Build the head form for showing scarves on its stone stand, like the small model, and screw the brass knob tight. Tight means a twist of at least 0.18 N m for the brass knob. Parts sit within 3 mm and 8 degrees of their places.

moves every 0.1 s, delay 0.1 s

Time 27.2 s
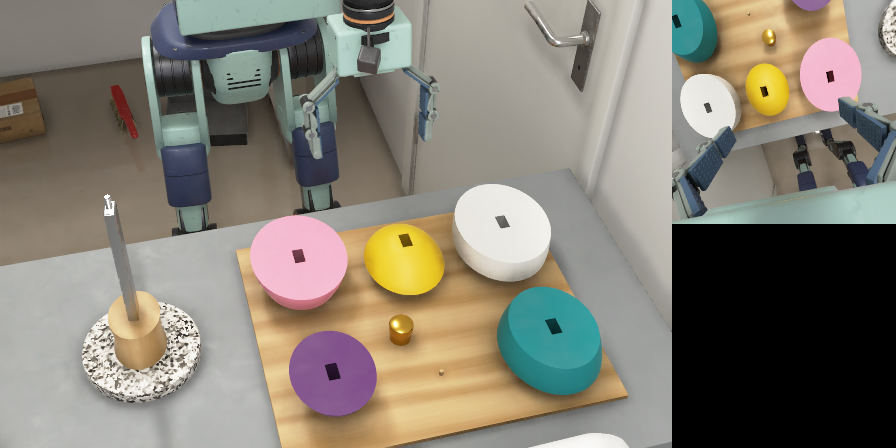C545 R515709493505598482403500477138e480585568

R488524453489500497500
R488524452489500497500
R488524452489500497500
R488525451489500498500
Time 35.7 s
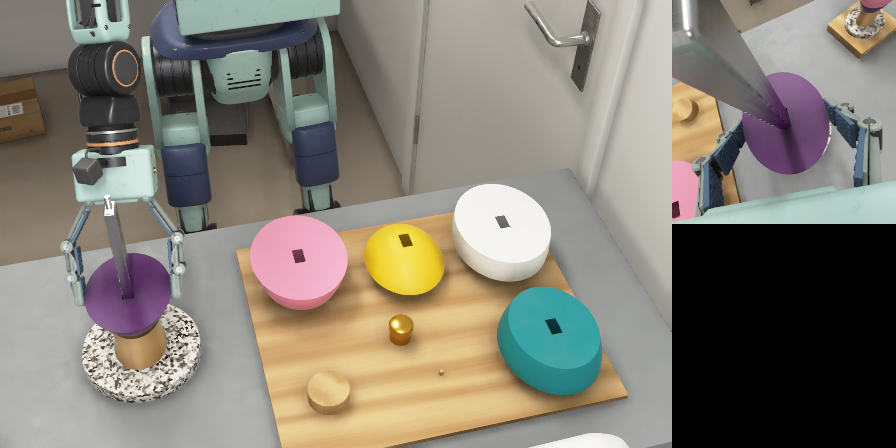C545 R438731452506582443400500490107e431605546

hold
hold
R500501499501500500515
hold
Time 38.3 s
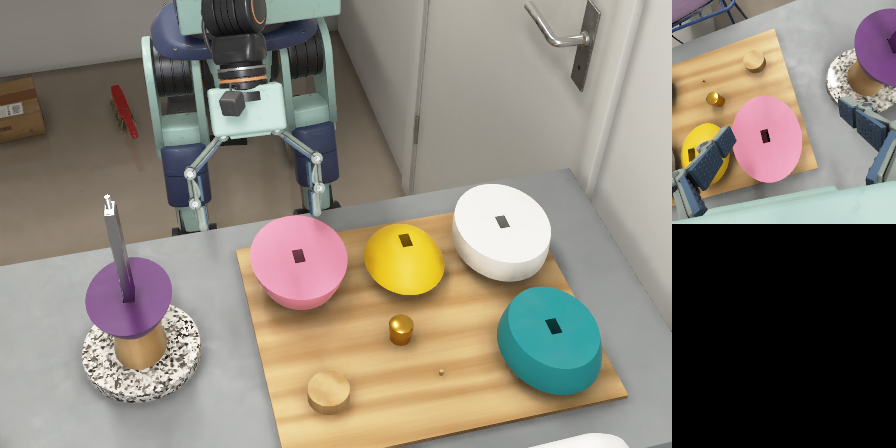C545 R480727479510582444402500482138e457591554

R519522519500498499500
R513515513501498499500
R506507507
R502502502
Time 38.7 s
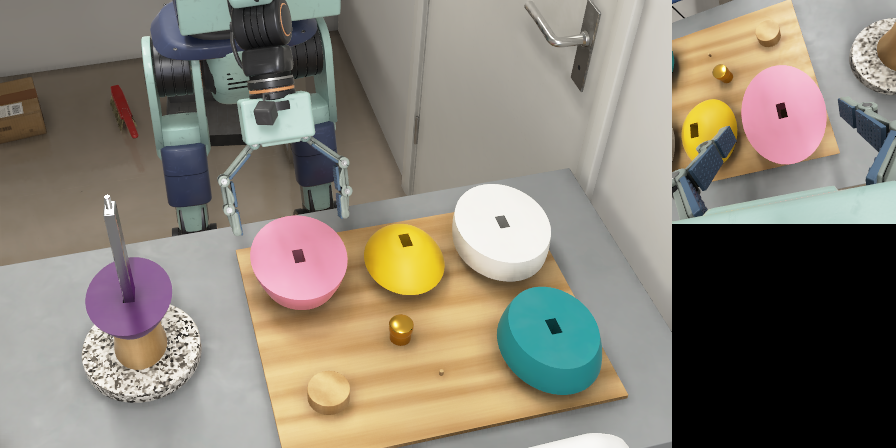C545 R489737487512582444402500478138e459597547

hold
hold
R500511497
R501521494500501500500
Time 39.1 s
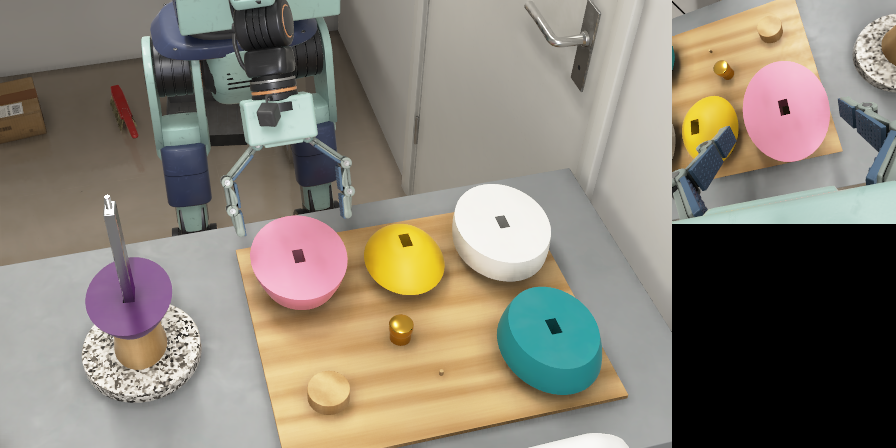C545 R489738487513582445403500478138e460597546

R502525490500502500500
R503521488
R502513487
R502506488
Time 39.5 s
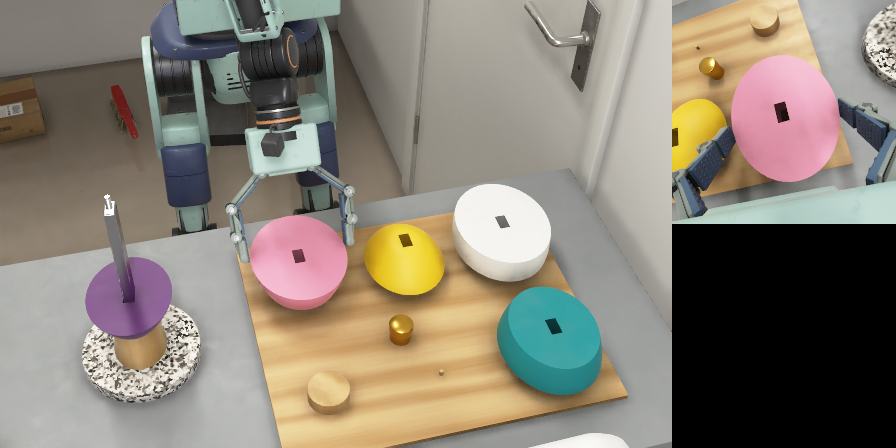C545 R490748483512582445402500479138e460606537

R502502493
hold
hold
R500499500500500500460
R500500500500500500460
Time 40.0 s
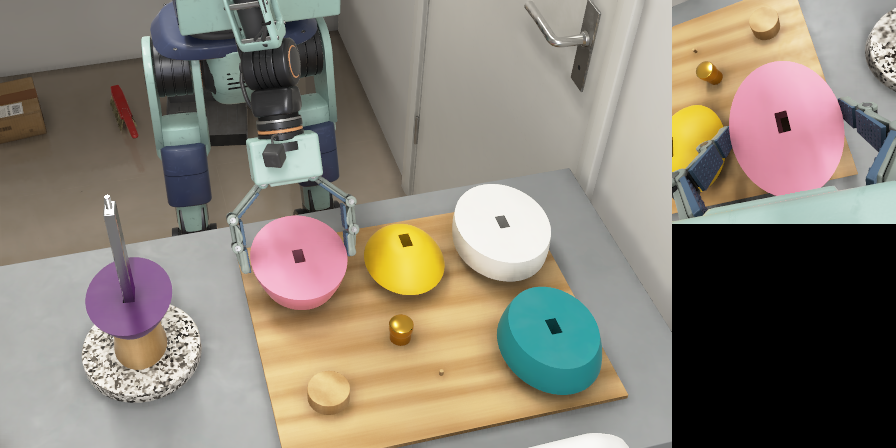C545 R491749480512582445402500479138e461608536

R500500500500500500460
R500500500500500500490
R500501500500500500490
R500501500500500500490
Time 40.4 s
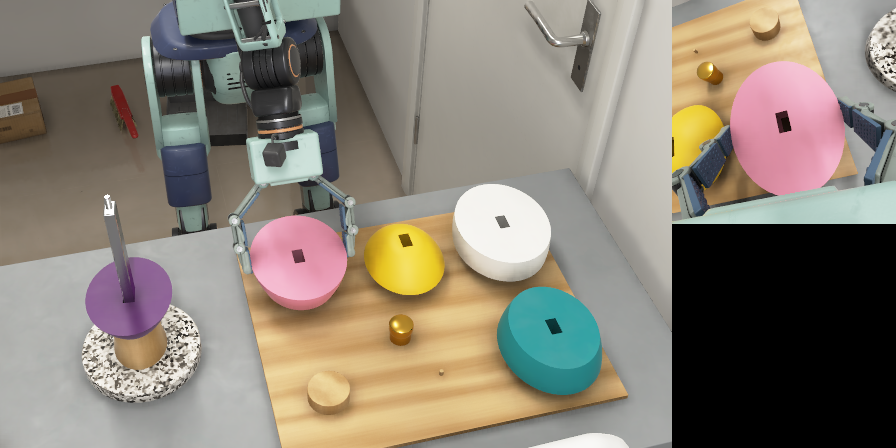C545 R491749480512582445402500479133e461607536

hold
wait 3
R500489500
R500476500
R499461499
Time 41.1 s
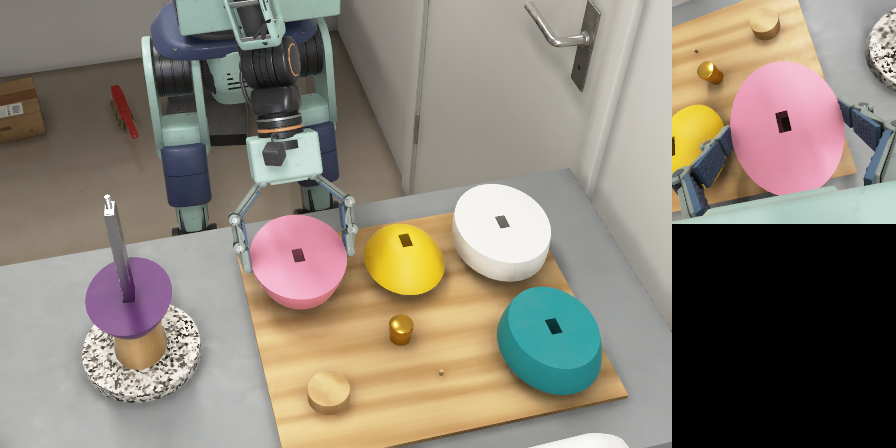C545 R491747480512582445402500479133e461606537

R497452498
R493449497500501500500
R490450495500502500500
R488450493
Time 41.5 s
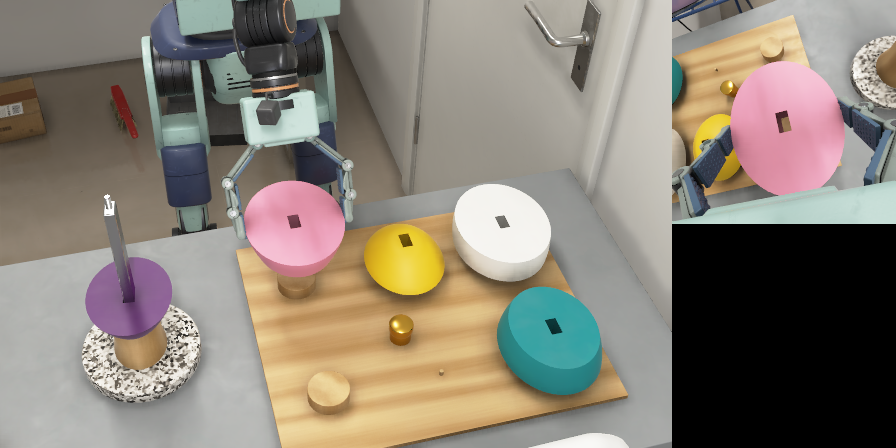C545 R489728479512583445402500480133e463592553

R486449491499502501500
R485450491
R486452492500502500500
R483453490
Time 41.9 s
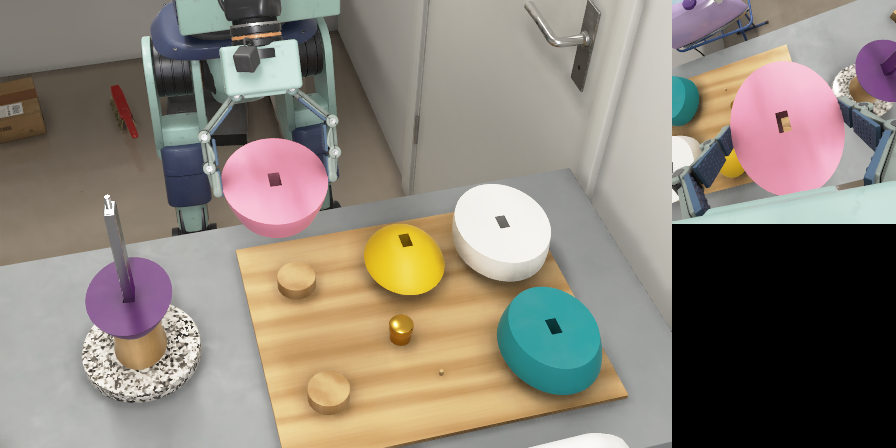C545 R484706476510582444402500482133e467582572

R480453489500502500500
R475458486
R469462482499502500500
R463472479499502500500
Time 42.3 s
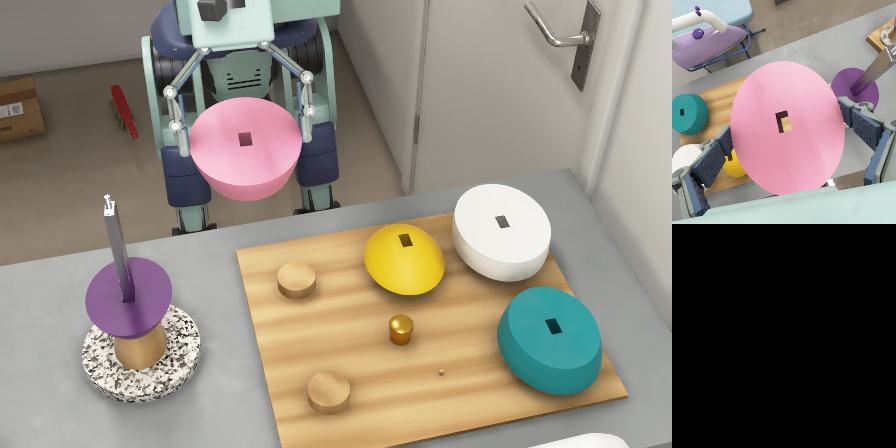C545 R475686471510583445401501484133e468579583

R460480477
R457489475500501500500
R457497475e496508475
R457502475499501501500e495509473
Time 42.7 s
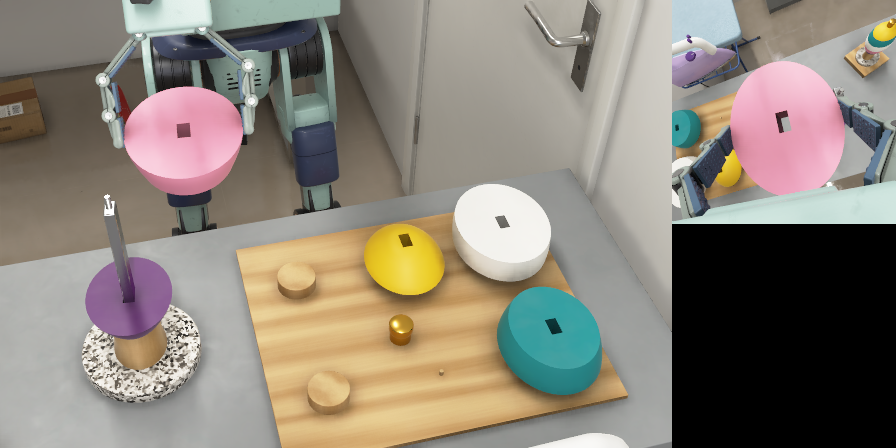C545 R458677462509583444401502486133e464580578

R461503477
R468503483
R477502488499501500500
R490500494
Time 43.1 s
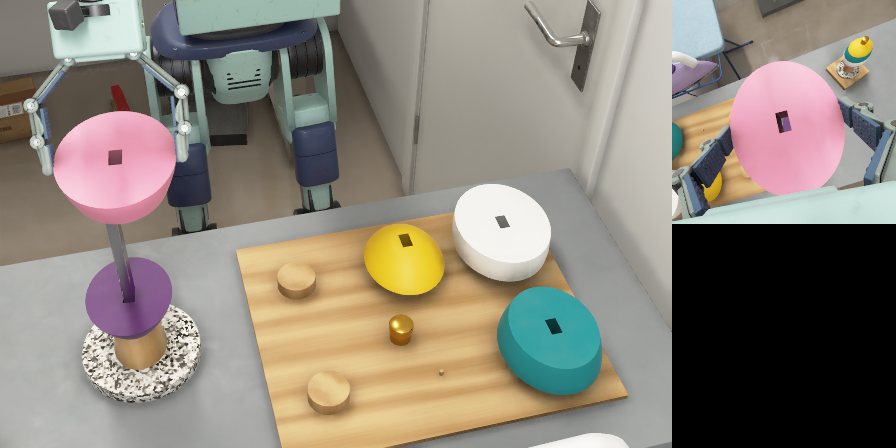C545 R441678452508583444401501487133e461584567

hold
hold
hold
R499506500500501500500
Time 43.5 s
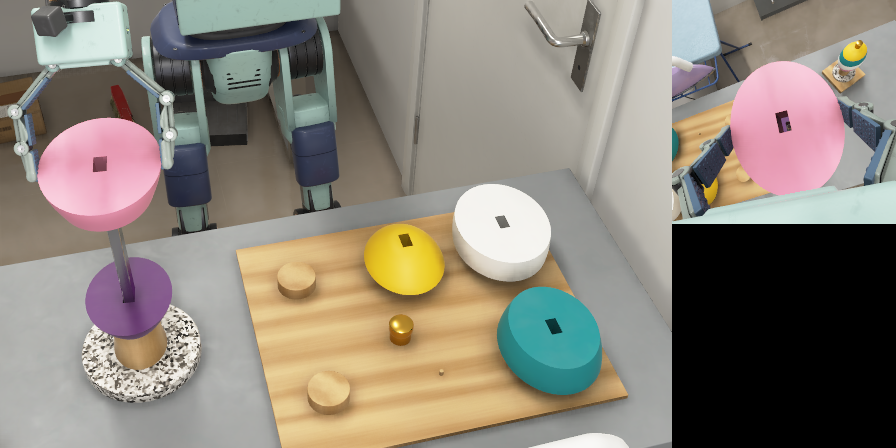C545 R438678450508582443401501488133e460585565

R499512500
R500514500
R500513501
R500511501
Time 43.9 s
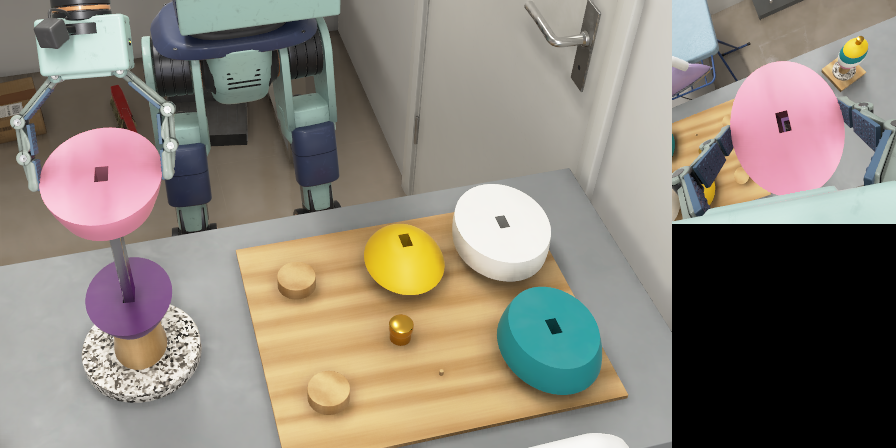C545 R438683450507582443401501489133e459586564

R500509500
R500512500
R500519501
R501530500
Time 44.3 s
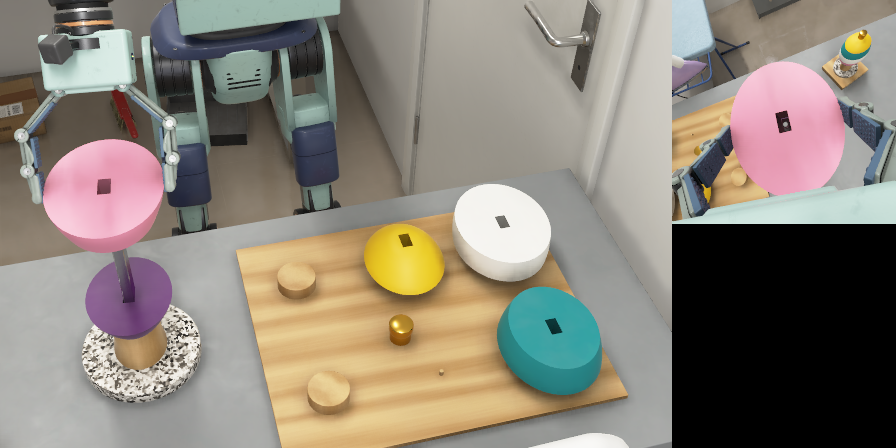C545 R438688450507582444401501489133e458587562

R501536500
R500539499
R500540499
R500539499
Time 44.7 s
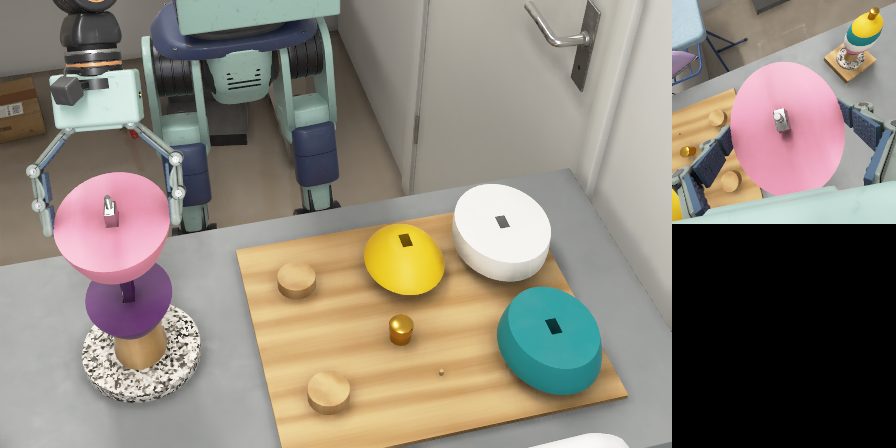C545 R438703450507582444401501489133e454591556

R501539499
R500532499
R500525499
R500517499
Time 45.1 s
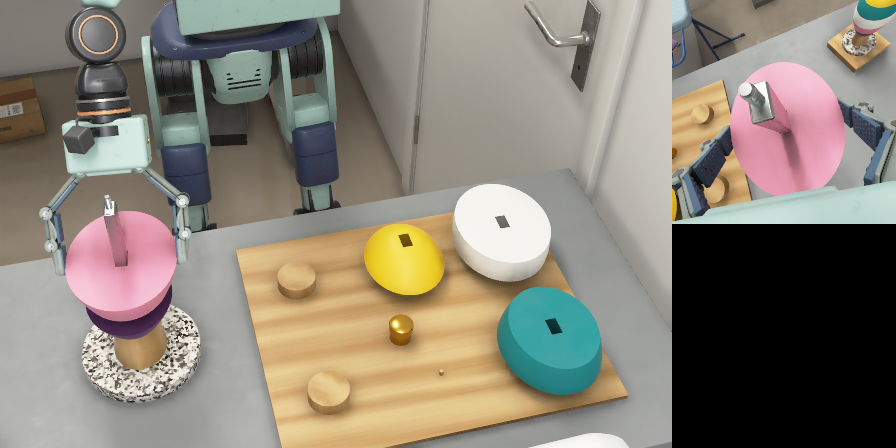C545 R438719451507582444401500489133e444597549

R500510499
R500505499
hold
R501500499500500500500
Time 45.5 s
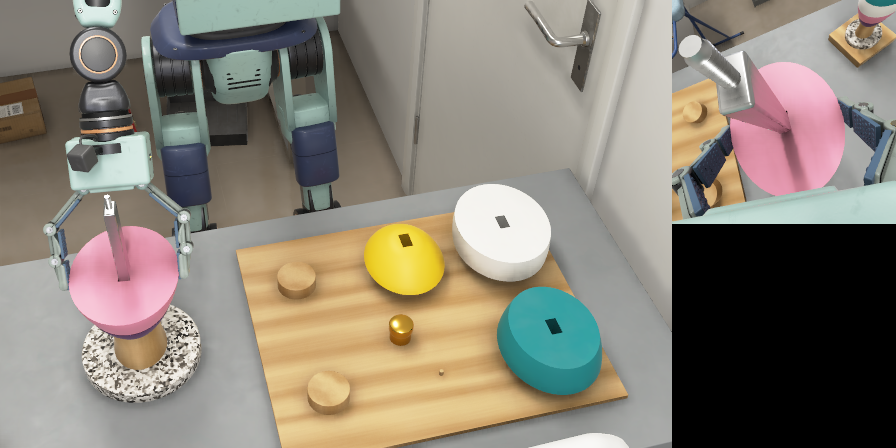C545 R438724451507582443401501489133e438601548

hold
hold
R501501499500500500510
hold
hold
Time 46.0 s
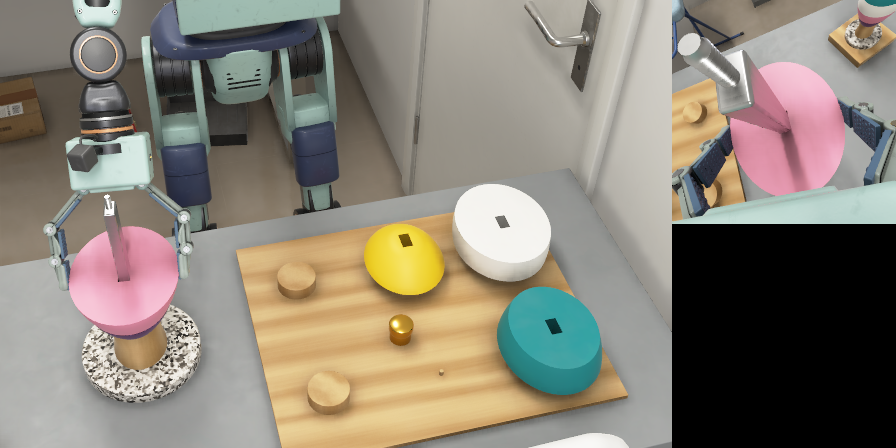C545 R438725451507582443401500489133e437601548

R500500500
hold
hold
hold
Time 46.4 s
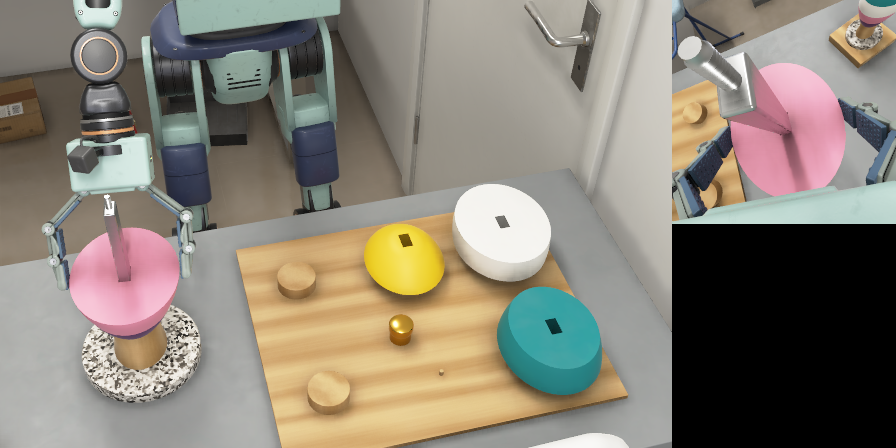C545 R438725450507582443401501489138e438601548

R499490508
R498478516501500500500
R499467524502500501500
R506463528503500501500
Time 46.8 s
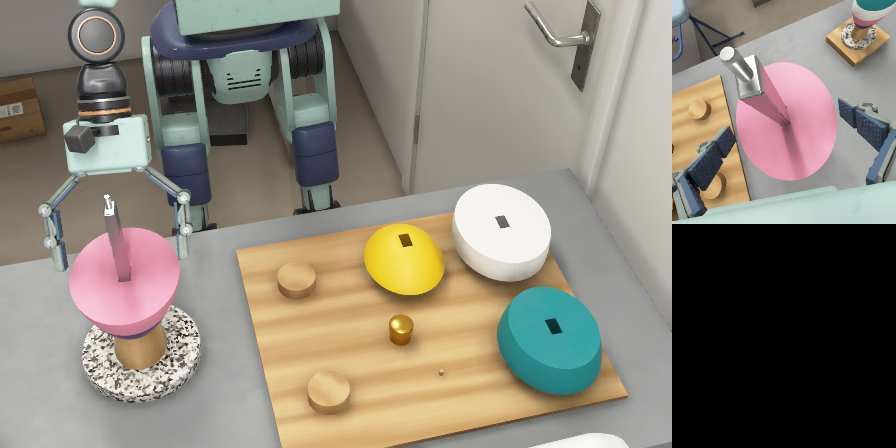C545 R437718455507582444401500489138e441597551

R522470525505499501500
R540482520506499500500
R551494513506499501500
R554500510505499501500
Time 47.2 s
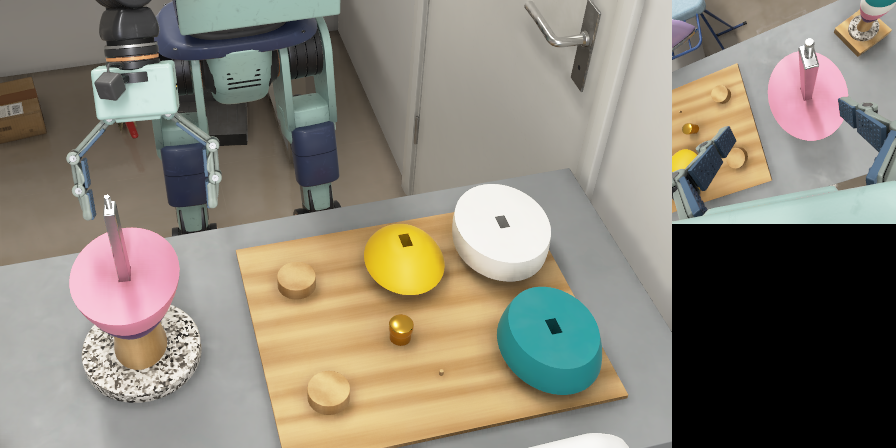C545 R450707464507586449401501488138e457587562

R554503509505498501500
R554505511505498501500
R554508513505499501500
R552511515504499500500
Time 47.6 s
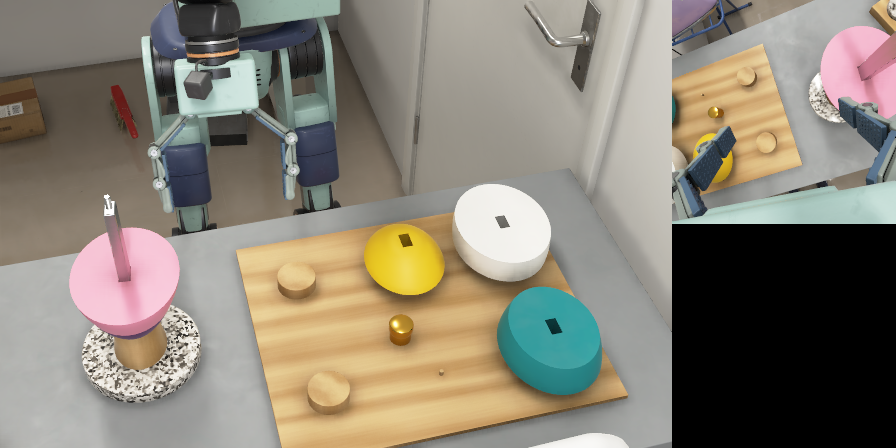C545 R473708469506589456401500485138e472586564

R551514516502498500500e530504504
R551516517501498500500
R551515517
R550517519500499500500
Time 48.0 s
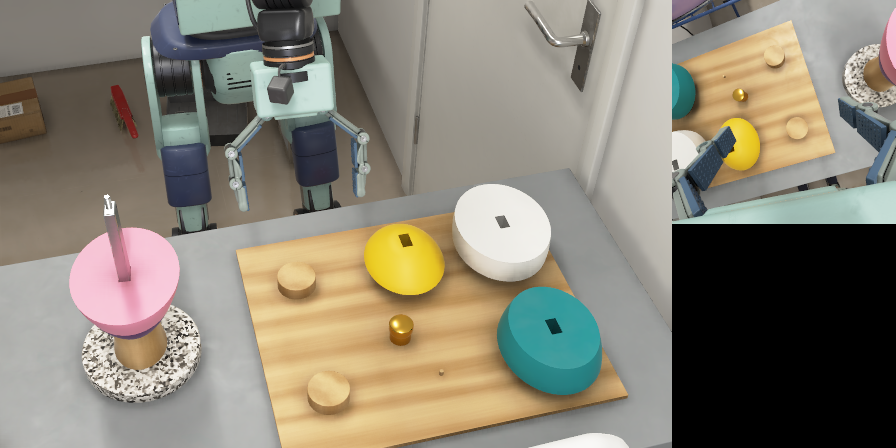C545 R496714475507591458401500484138e486588566

R550517519498498499500
R549517519497498499500
R550516519497499499500
R550516518496498499500
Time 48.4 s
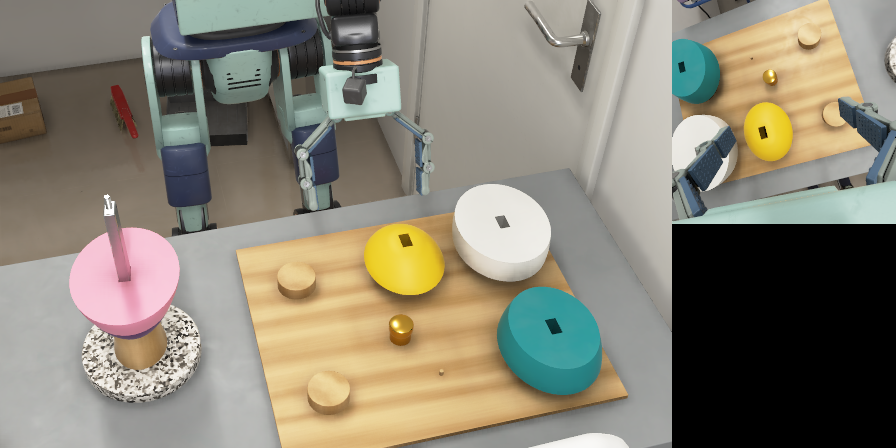C545 R517722484508589456402500482138e499591569

R549516518495498499500
R550517519495499498500
R550517519495499498500
R549517518496498499500
